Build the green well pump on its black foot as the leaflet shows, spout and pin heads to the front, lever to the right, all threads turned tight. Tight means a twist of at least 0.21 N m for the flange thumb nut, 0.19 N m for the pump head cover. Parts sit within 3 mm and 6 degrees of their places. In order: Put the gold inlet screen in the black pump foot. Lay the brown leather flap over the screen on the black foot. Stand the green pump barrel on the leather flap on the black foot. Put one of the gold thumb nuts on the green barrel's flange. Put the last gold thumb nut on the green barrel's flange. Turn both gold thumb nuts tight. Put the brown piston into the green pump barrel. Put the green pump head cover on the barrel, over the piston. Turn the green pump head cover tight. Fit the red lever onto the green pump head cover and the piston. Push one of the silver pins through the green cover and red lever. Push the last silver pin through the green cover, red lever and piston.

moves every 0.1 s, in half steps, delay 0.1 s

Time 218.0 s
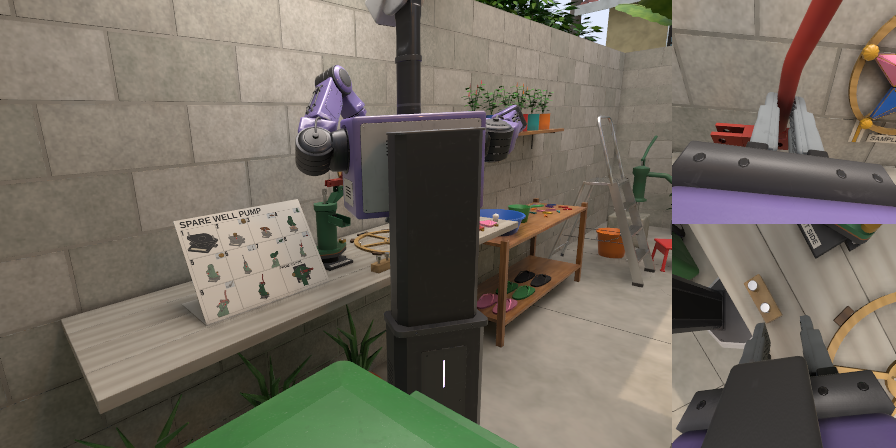C513 R546583589454587481463500593036e645498582 L506532614432495573573510568016e501465555

L504504495
L502504497497502498500
L500502497494500495500
L497502500493500493500
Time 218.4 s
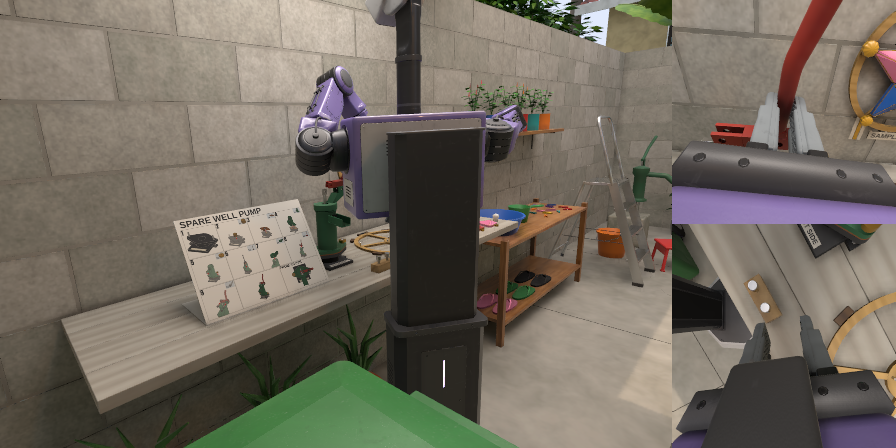C513 R546583590454587481463500593036e645498582 L506533614433497574573511567016e500465555

L496502502491500491500
L495504504490500490500
L495504504490500490500
L495504504490500490500
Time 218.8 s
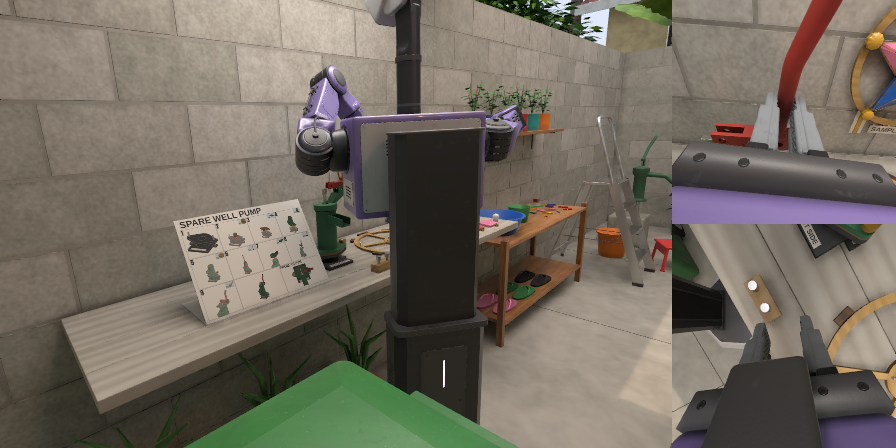C513 R546583590454587481463500593036e645498582 L505534614433505574574511567016e495465556

L495506504490500490500
L495506504489500492500
L496508505490500493500e466510510
L498510503494500495500
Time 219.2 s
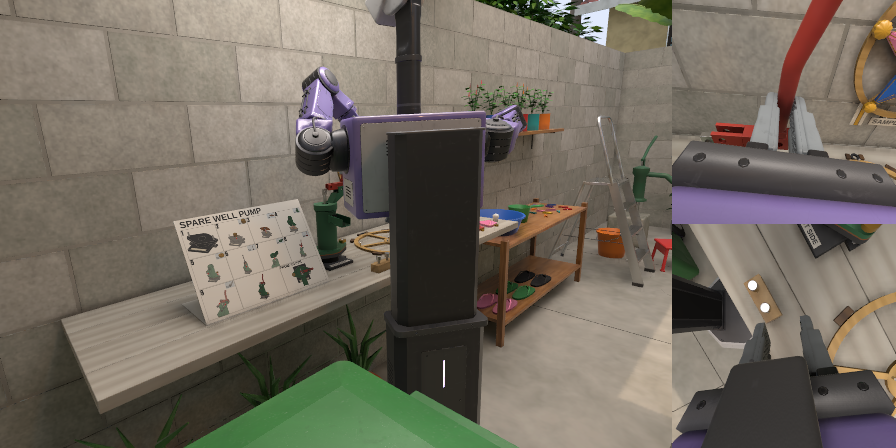C513 R546583590454587481463500593036e645498582 L504535615433513573574511566016e489465558

L498510503496500495500
L499510502
L497508500498500499500
L498506499
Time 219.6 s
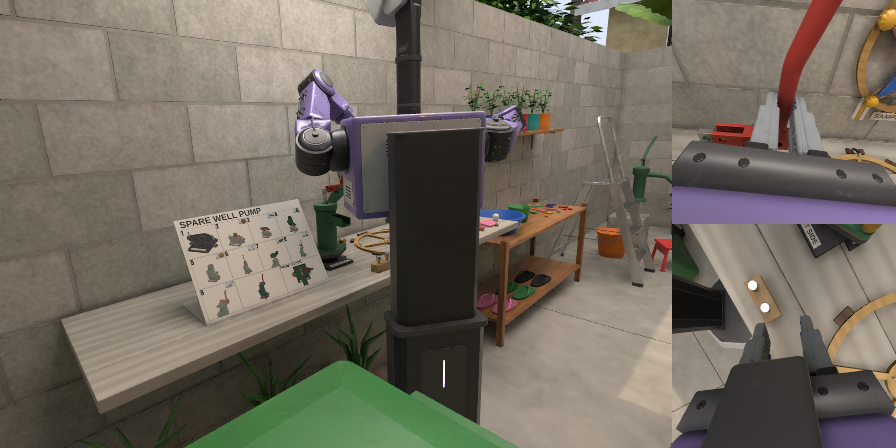C513 R546583590454587481463500593036e645498582 L504537616433515573575510566016e487467559

hold
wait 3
L498498499
L497498498500502500500
L494498495
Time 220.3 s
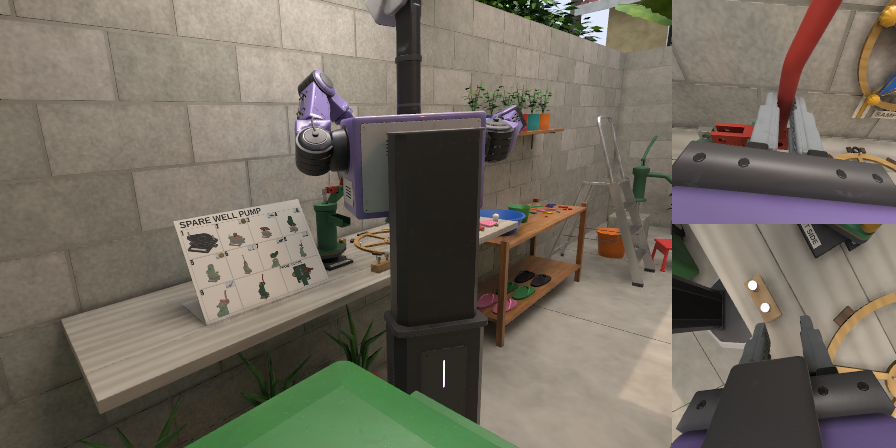C513 R546583589454587481463500593036e645498582 L504538616433516573575511566016e486467559

L490498493
L490498490
L488498489
L490498490
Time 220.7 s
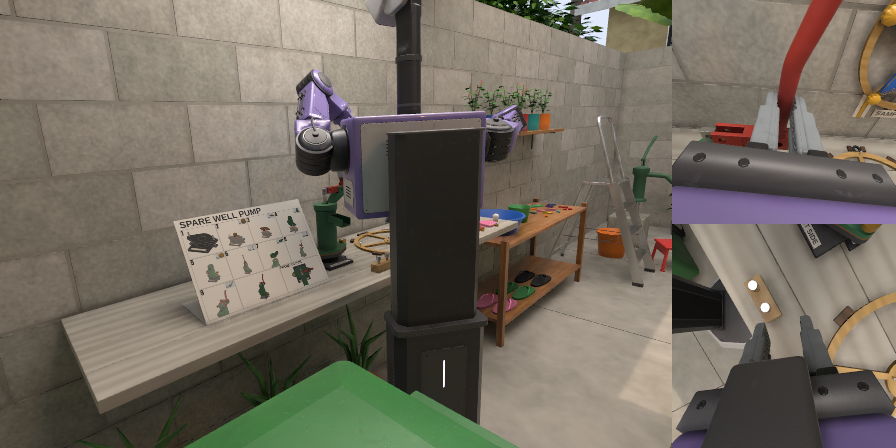C513 R546583589454587481463500593036e645498582 L503538615434517573575511565016e485466558

L488498489
L488498489
L488498489
L490498490
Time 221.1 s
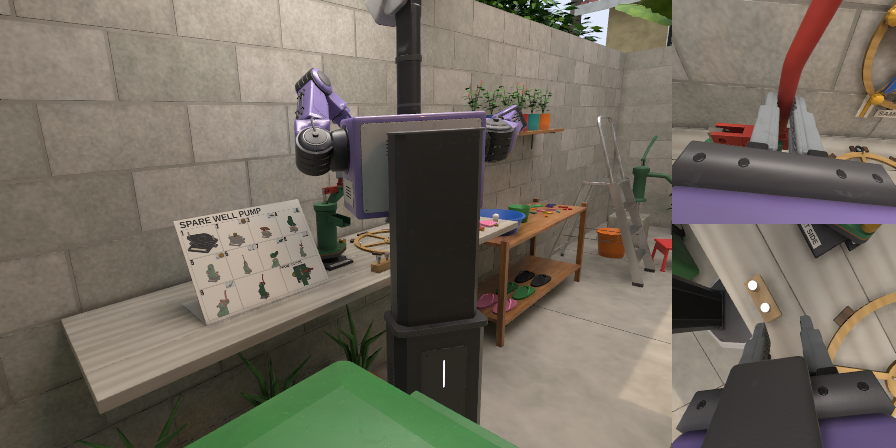C513 R546583590454587481463500593036e645498582 L501538613434516573575511565016e485466558

L491500491
hold
L495502496
hold
